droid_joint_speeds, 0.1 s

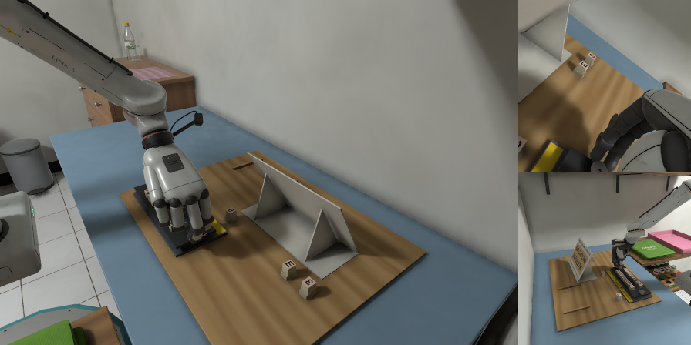R joints 20 10 121 -65 55 91, 492 -277 57, 1 0 -100, -1 -100 0, 21, tips 21 43 177, 33 85 178, 9 85 177, -14 57 93, -30 56 84. Torso joints 424. Base. Camera 295 -808 511, 51 71 -49, 82 -58 0

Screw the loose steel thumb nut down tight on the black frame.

[-0.08, 0.61, -0.83, 0.13, 1.52, 0.63, 0.97, 0.000, 0.000, 0.000, -0.003, -0.016, -0.001, 0.000, 0.000, 0.000, 0.000, 0.000, -0.009, 0.000, 0.000, 0.000, 0.000, 0.000, 0.000, 0.00]
